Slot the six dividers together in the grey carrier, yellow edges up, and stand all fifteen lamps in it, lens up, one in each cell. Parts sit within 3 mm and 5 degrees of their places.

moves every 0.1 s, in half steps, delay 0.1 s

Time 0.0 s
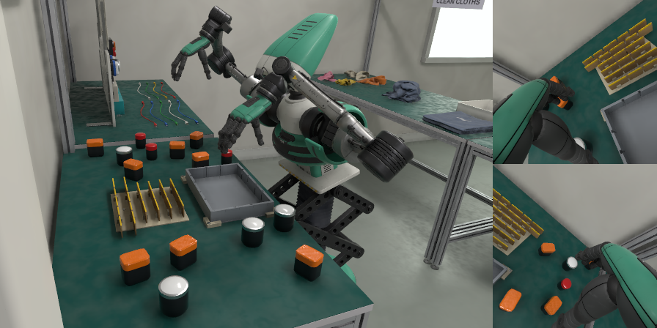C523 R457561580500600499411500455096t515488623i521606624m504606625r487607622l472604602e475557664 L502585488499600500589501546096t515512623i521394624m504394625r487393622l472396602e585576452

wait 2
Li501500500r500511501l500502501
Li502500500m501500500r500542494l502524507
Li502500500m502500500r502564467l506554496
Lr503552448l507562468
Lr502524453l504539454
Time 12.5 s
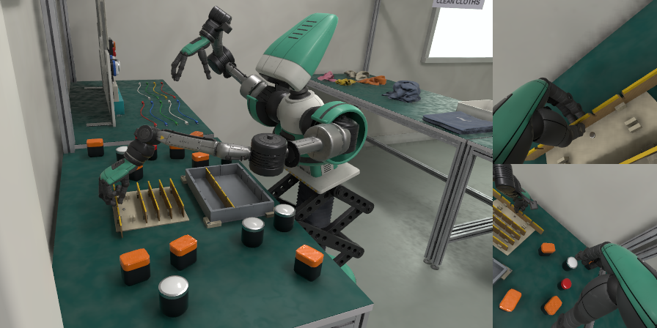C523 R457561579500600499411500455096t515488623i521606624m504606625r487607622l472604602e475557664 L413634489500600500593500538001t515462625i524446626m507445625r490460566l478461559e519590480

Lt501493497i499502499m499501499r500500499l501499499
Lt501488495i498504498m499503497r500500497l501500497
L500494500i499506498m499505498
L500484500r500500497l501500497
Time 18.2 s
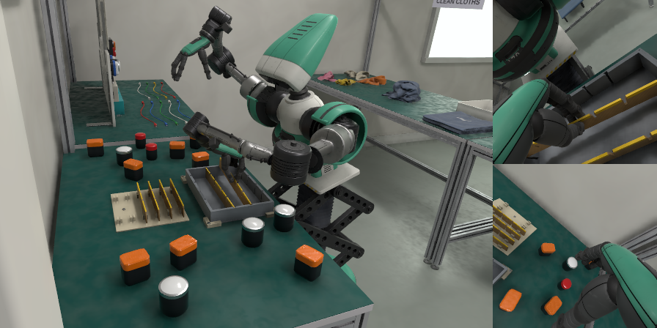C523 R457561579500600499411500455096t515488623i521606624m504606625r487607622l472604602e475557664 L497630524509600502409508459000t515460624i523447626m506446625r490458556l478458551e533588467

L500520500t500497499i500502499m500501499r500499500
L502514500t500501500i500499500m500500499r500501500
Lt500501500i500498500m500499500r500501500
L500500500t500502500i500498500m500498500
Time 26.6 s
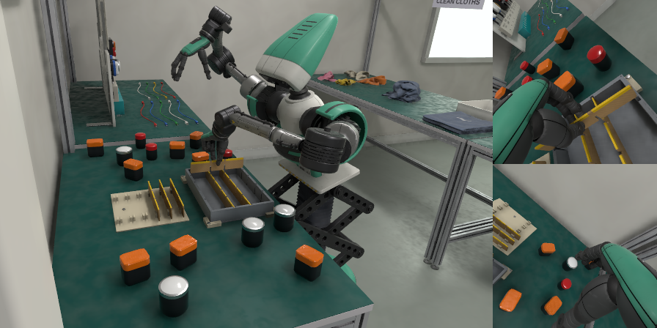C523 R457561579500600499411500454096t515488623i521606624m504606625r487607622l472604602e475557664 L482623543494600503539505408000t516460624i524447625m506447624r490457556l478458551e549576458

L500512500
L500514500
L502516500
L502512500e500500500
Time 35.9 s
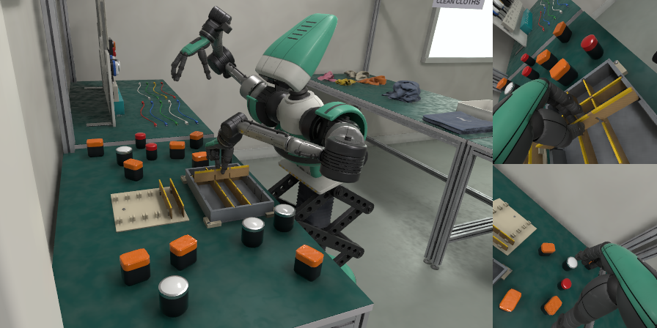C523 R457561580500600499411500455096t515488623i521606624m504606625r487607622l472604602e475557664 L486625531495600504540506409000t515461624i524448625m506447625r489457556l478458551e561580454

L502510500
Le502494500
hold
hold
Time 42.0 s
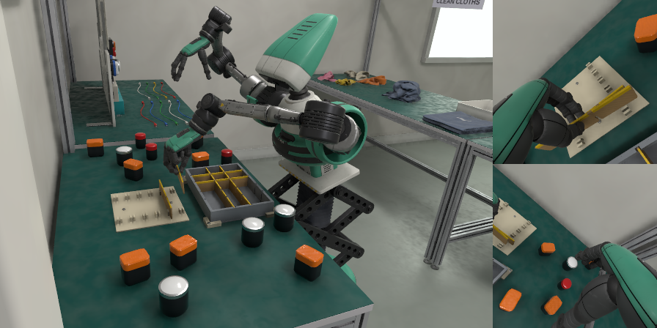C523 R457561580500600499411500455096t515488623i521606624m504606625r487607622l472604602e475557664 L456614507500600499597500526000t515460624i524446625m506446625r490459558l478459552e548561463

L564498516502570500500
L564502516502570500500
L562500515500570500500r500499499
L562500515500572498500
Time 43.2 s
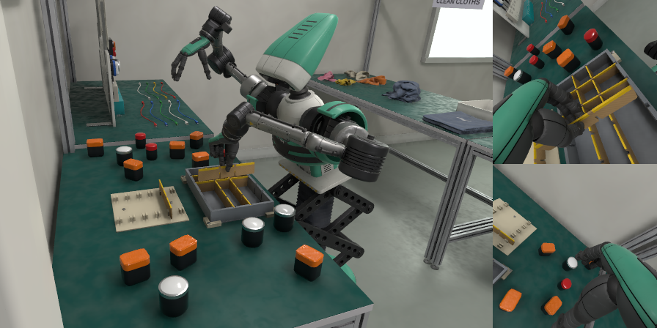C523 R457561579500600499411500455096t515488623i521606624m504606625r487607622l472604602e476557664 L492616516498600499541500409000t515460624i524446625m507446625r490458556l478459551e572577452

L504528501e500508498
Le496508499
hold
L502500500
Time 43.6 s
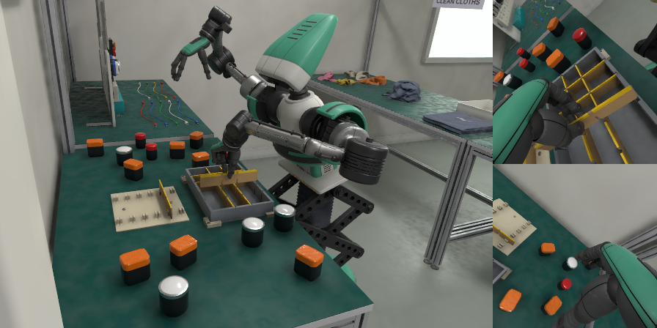C523 R457561579500600499411500455096t515488623i521606624m504606625r487607622l472604602e476557664 L493621516499600500537500407000t515460624i524446625m507446625r490458556l478459551e572579452

L500500500502500500500
L500506498508500502500
L500510498512500503500
L500512498510500502500
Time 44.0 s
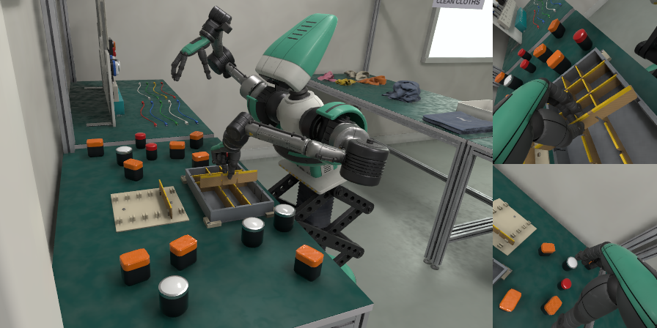C523 R457561580500600499411500455096t515488623i521606624m504606625r487607622l472604602e475557664 L493622516498600503537503407000t515460624i524446625m507446625r490458556l478459551e573580452

L500510500
L500512500
L500514500
L502516500
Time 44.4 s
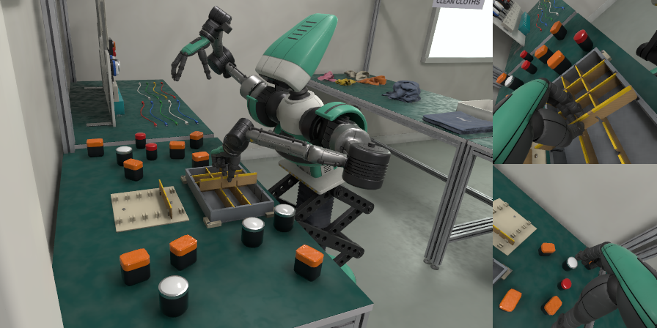C523 R457561579500600499411500455096t515488623i521606624m504606625r487607622l472604602e475557664 L493624516497600506537507407000t515460624i524446625m507446625r490458556l478459551e574582451

L502514500
L500510500
hold
L500500500
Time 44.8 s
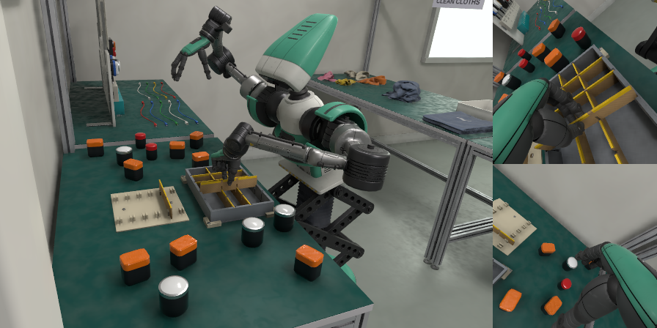C523 R457561579500600499411500455096t515488623i521606624m504606625r487607622l472604602e475557664 L493627516497600506537507407000t515460624i524446625m507446625r490458556l478459551e574583451

hold
hold
L500514500
L500528500
L502534500e500506500
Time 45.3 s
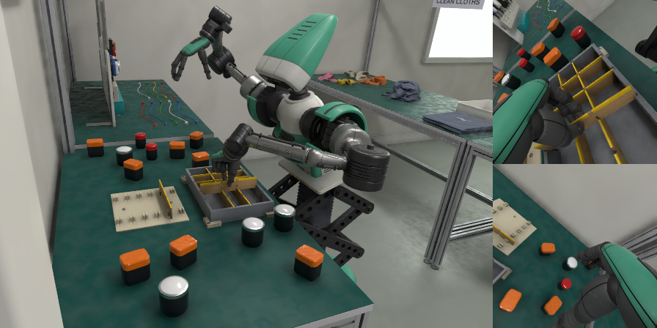C523 R457561580500600499411500455096t515488623i521606624m504606625r487607622l472604602e475557664 L493630516497600506537506407000t515460624i524446625m507446625r490458556l478459551e574584451

L502530500t501493498i499504499m499503499r500499499e504502499
L500520500t500498499i500501499m500501499r500499500
L500512500t500501500i500499500m500499500r500501500
Lt500501500r500501500
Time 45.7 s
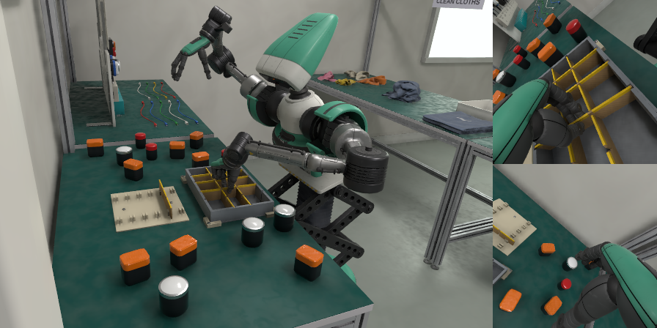C523 R457561579500600499411500454096t515488623i521606624m504606625r487607622l472604602e476557664 L493634516497600506537506407000t515461624i524446625m506446625r490457556l478458551e575584451

L500500500t500502500i500498500m500498500
L500490500t500502500i500497500m500497500
L502478500t500504500i500496500m500496500
L502462500i500496500m500496500r500500503l500501502
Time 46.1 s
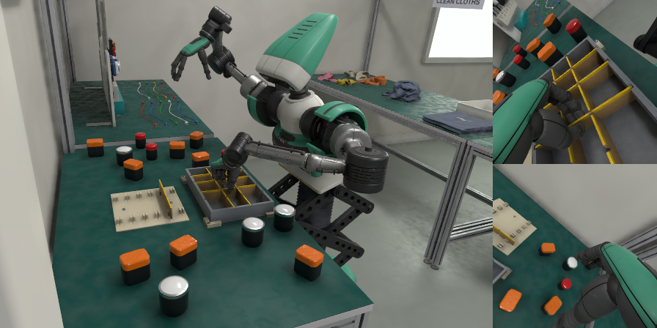C523 R457561579500600499411500455096t515488623i521606624m504606625r487607622l472604602e476557664 L493633516497600506537507407005t515463624i524443625m507443625r490458556l478459551e574584451

L500450500r500501504l500501503
L494440499500496500500r500501507l501503504
L488440497500490500500t500501500l501501505
L465456492498468500500r500500504e493476502
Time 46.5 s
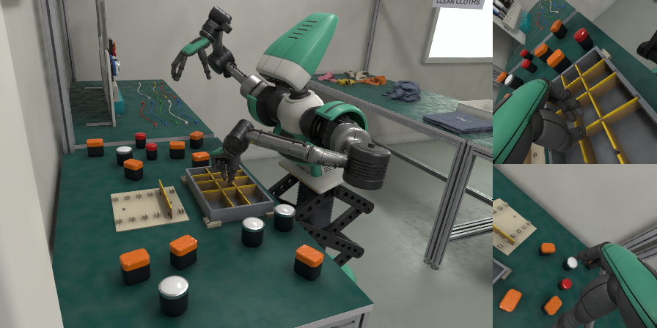C523 R457561579500600499411500455096t515488623i521606624m504606625r487607622l472604602e476557664 L492622515497600506540507409011t515466624i524440625m507440625r491459563l479461556e574581451

L442478486498444500500l500500503e489476503
L429492481497432497500r500500502e478476505
L427498480499428498500l500500502e471474507
L424500482498428500500
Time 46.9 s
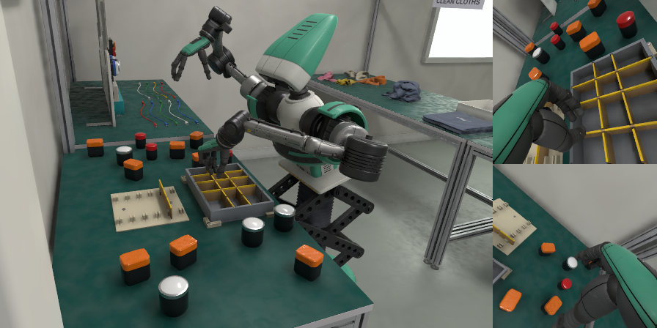C523 R457561579500600499411500455096t515488623i521606624m504606625r487607622l472604602e476557664 L481619512497600503570504428011t515466624i524440625m507440625r491459565l479461559e572577452

L424500482498428500500
L424500482496428499500
L425500480496428499500
L425500480498428500500e433464529
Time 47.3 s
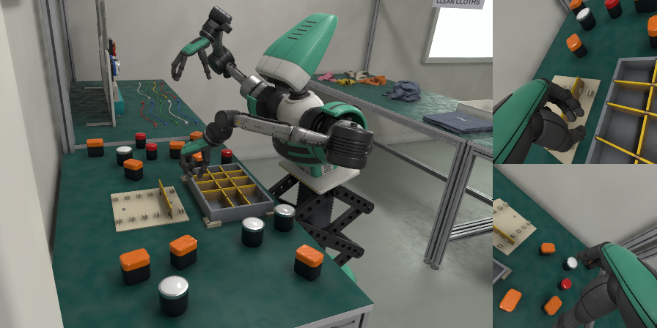C523 R457561579500600499411500455096t515488623i521606624m504606625r487607622l472604602e475557664 L464619508498600501597502476011t515466624i524440625m507440625r491459566l479461560e560570456

L425500480499428498500e428462536
L425502480499428498500e422466543
L426506482498432500500e420472549
L446526487498450500500e438492536
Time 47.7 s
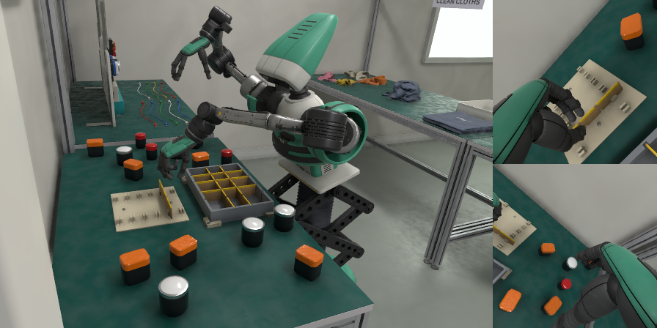C523 R457561579500600499411500454096t515488623i521606624m504606625r487607622l472604602e476557664 L451619504500600500598500519011t515466624i524440625m507440625r491459566l479461560e549565461

L469542492498470500500
L489536495498486500500
hold
hold
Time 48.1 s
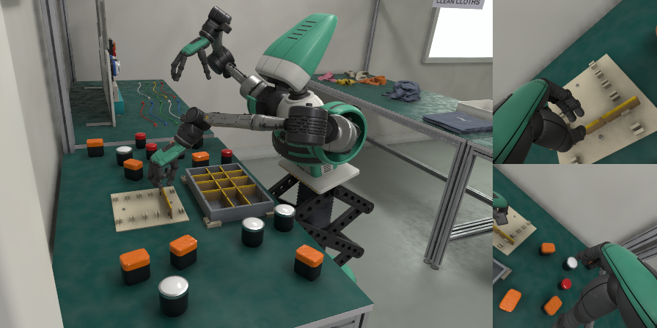C523 R457561579500600499411500455096t515488623i521606624m504606625r487607622l472604602e475557664 L445625503500600500593500538011t515466624i524440625m507440625r491459566l479461560e540565466

hold
L500500500
Rm500499500
Ri498500500m500485500r500492501l500499501
Ri496500500m500453485r500462496l502480507
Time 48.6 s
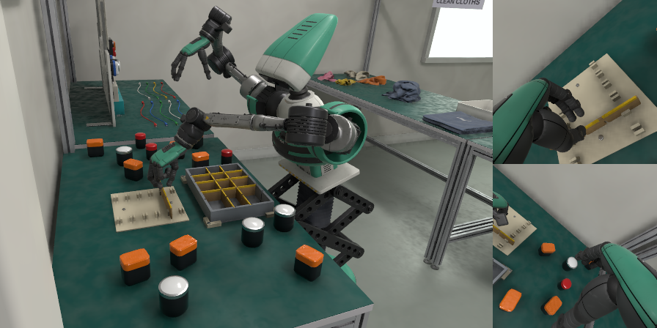C523 R457561579500600499411500455096t515488623i521606624m504606625r487607622l472604602e476557664 L445625503500600499593500538011t515466624i524440625m507440625r491459566l479461560e540565466

Ri495500500m501445465r502437471l505448498
Rm502457453r502446450l507437471
Ri498500500m502482464r502472451l505458452
Rr501495472
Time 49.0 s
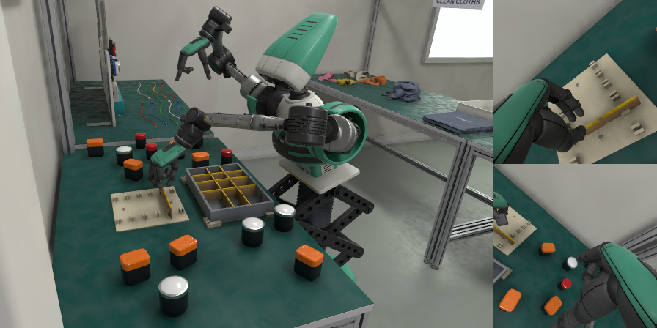C523 R457561579500600499411500455072t515488623i516604624m505546585r489541584l478543590e476557664 L445625503500600499593500538011t515466624i524440625m507440625r491459566l479461560e540565466

Rm501499494l500500482
Rr500501497
R497512503500502500500t500505501i499495501r500500498l501500498 L500508500
R489534512500506500500t500511501i499489501r500500499 L500526500
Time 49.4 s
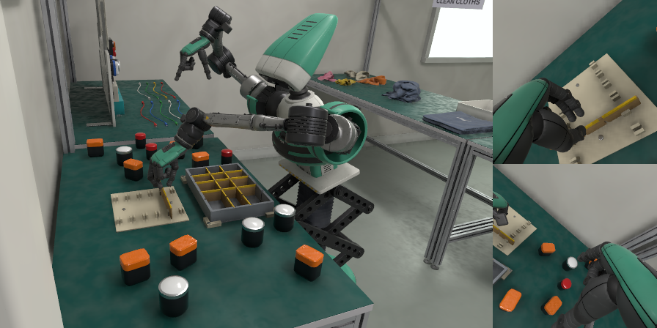C523 R457561579500600499411500455072t515488623i516605624m506544575r490540567l478539561e476557664 L445625503500600499593500538011t515466624i524440625m507440625r491459566l479461560e540565466

R479564520500512500500t500512501i500488501 L500538500
R471590528500518500500i500494500 L500538502
R466606531500520500500t500505500i500495500 L500530502t500496500i500504500m500504500
R465610533500520500500t500504500i500495500l500500499 L502518500
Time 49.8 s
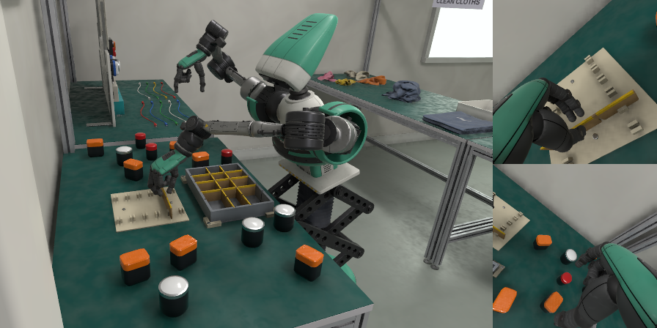C523 R451578584500600499406500465053t515501624i515593625m506544575r490540566l479539560e476567671 L445633503500600499593500538010t515466624i524441625m507440625r491459566l479461560e538568466

R465610533502520500500t500508501i500490501m500500498r500500498l500500498 L502510500i500504500m500504500
R465610533502520500500t500502500i500499500m500499500r501500500l500500499 Lt500496500i500504500m500504500
R465610533500522500500i500502500r500500501 Li500504500m500504500
R465610535500522500500m500500501r500500501l500500501 Lt500497500i500504500m500504500
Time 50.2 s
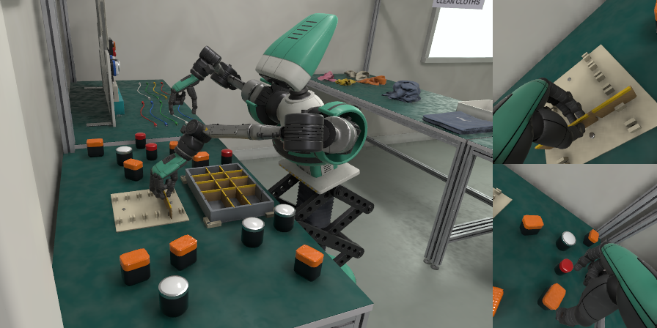C523 R445598590500600500403500476044t515506625i515587626m507543574r490540565l479539559e479576676 L445634503500600499593500538002t515462624i524445625m507445625r491459566l479461560e538569466

R468600531502518500500 Lt500499500i499500500m499500500
R473582524502514500500 Lt501494498i499501499m499501499r500500499l500500499
R484552515500510502500 L500494498t501489496i499503498m499503498r499500497l501500497
R492524506 L500484498i499505498m500505497
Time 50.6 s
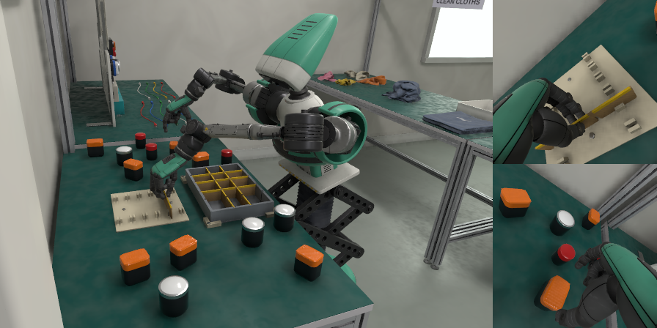C523 R439617596501600500401501488047t515504624i515590625m506544574r490540566l478539560e483583681 L445634503500600499593500538000t515461624i523446625m506446625r491459565l479461559e538569466

L500470500i499506498m500506497r500500497e506484501
L502456500r500500497l501500498e509476504
L500446500t501491497l500500498
L500442500i499505498r500500497l500500498
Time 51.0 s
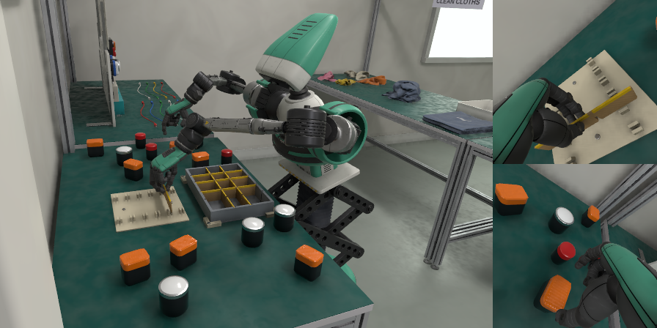C523 R439618596500600500401500489047t515504624i515590625m506544574r490540566l478539560e484584681 L445627503500600499593500538000t515460624i524447625m506446625r490460561l479461556e539566466

L504442501500504500500m500505498l500500498
L512440501500510500500r500499497l500499498
R502498500 L531452501500526500500
L557472502500548500500r500499498l500499498e567506463
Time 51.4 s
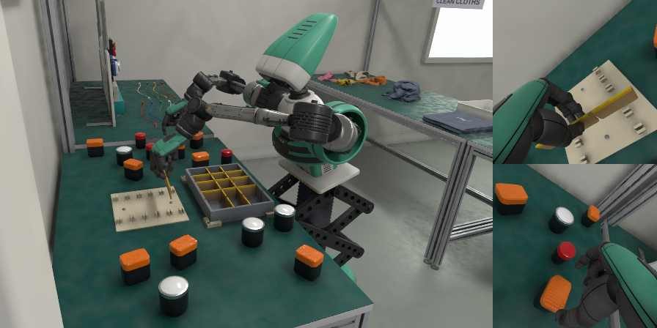C523 R438618596500600500401500489047t515504624i515590625m506544574r490540566l478539560e484584681 L446616503500600499594501533000t515460624i524447625m507446625r490459558l479460553e542562466

L576492500502564500500e588522451
L582498499502570499500e589532454
L584500502500572498500r499499499l500499499e584540461
L583500504500572500500e577540469
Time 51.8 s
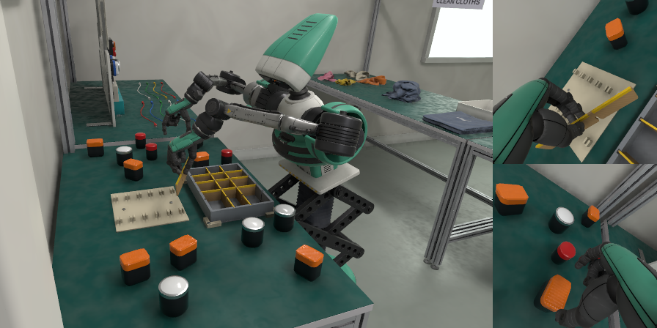C523 R439618596500600500401500489047t515504624i515590625m506544574r490540566l478539560e484585681 L461614503500600499600500491000t515460624i524447625m507446625r490459557l478459552e557566458

L583500504500572500500e569538478
L582498501502572499500e561534484
L584500502502572499500e552532488
L584502502500570498500e545528492
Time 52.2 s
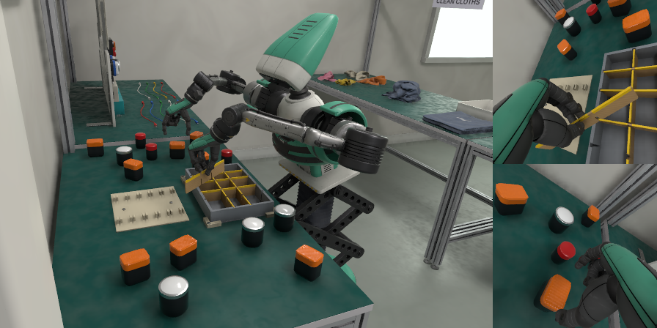C523 R439618596500600500401500489047t515504624i515590625m506544574r490540566l478539560e484584682 L478614503499600499583501444000t515460624i524447625m507446625r490458556l478458551e571573453

L583504504500572498500e538524495
L583504504500572498500
L567518502502560499500
L543542502500536498500
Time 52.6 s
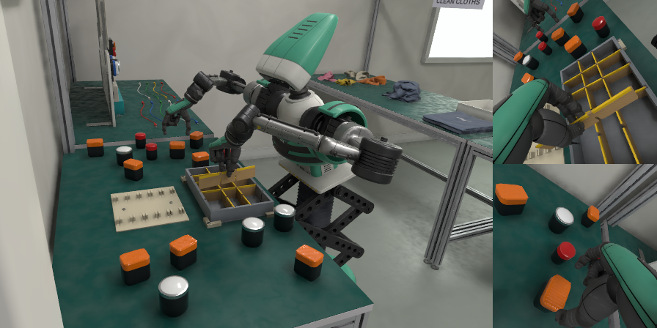C523 R439618596500600500401500489047t515504624i515590625m506544574r490540566l478539560e484584682 L494614504498600499548500412000t515460624i524447625m507446625r490458556l478458551e580578452

L518546500500516498500
L506528499
hold
hold
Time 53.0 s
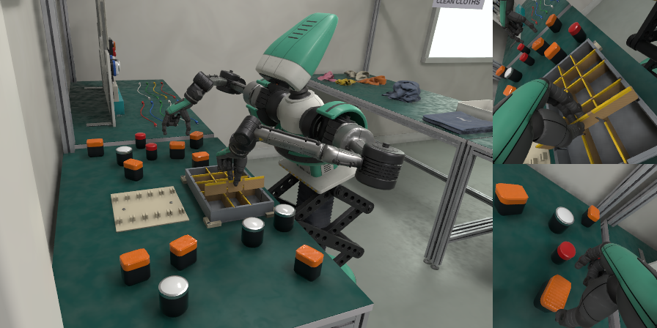C523 R439618596500600500401500489047t515504624i515590625m506544574r490540566l478539560e484584682 L498621504498600500537500407000t515460624i524447625m507446625r490458556l478458551e582581452

hold
L500504500505498503500
L500508498508496508500
L502510499509496506500
L502510500
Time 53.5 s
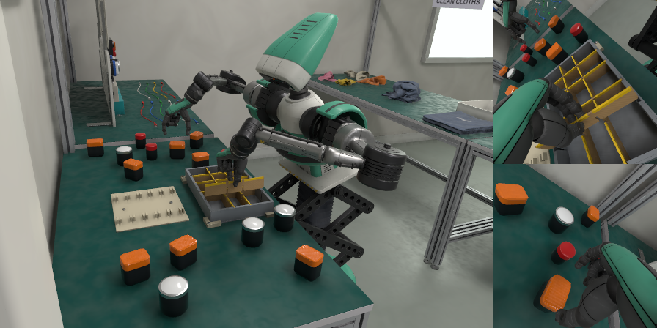C523 R439618596500600500401500489047t515504624i515590625m506544574r490540566l478539560e484584681 L498622504496600503539504408000t515460624i524447625m507446625r490458556l478458551e584582452

L500512500
L500514500
L500516500
L500516500
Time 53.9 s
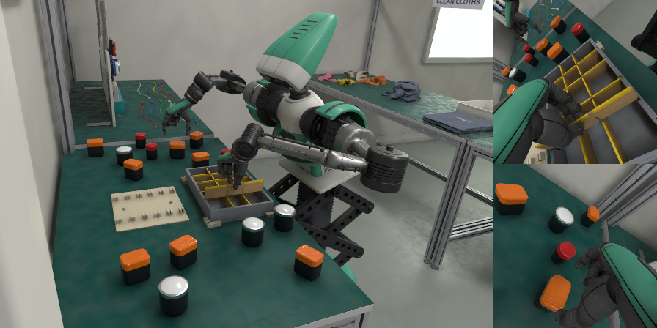C523 R439618596500600500401500489047t515504624i515590625m506544574r490540566l478539560e484584682 L498624504495600505539506408000t515460624i524447625m507446625r490458556l478458551e585584452

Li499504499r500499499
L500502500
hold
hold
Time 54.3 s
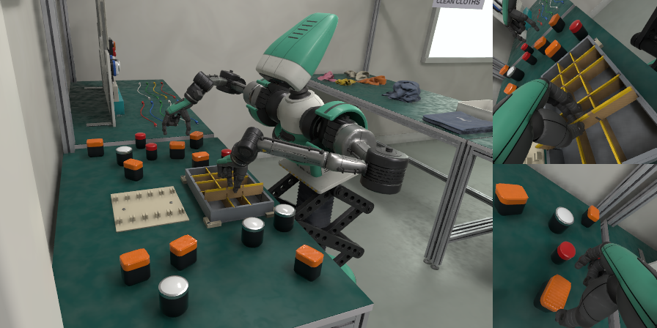C523 R439618596500600500401500489047t515504624i515590625m506544574r490540566l478539560e484584682 L498627504495600505539506408000t515460624i524447625m507446625r490457556l478458551e585584452

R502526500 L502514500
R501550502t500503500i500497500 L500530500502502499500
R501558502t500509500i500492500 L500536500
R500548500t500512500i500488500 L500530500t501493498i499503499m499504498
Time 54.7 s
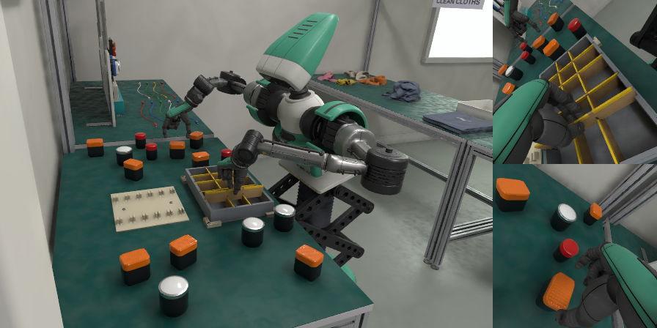C523 R439623596500600500401500489047t515505624i515589625m506544574r490540566l478539560e484585682 L498629504495600505539507408000t515460624i524447625m507446625r490457556l478458551e585585452

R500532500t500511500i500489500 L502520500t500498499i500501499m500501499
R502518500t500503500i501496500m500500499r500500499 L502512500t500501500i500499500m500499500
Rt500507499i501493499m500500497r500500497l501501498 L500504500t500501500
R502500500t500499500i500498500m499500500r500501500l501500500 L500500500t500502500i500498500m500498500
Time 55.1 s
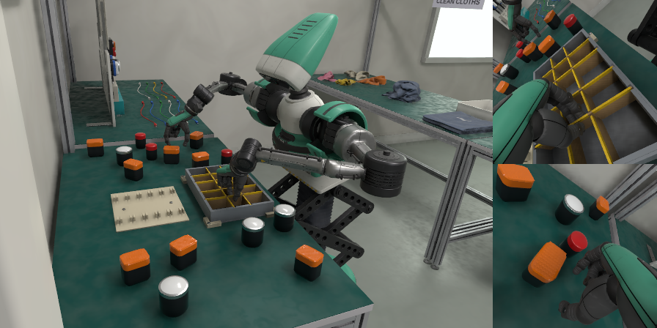C523 R439630597500600500401500489029t515516624i515577625m506544574r490540566l478539560e485587683 L498634504496600506539507408001t515462624i524446625m507445625r490457556l478458551e585586451

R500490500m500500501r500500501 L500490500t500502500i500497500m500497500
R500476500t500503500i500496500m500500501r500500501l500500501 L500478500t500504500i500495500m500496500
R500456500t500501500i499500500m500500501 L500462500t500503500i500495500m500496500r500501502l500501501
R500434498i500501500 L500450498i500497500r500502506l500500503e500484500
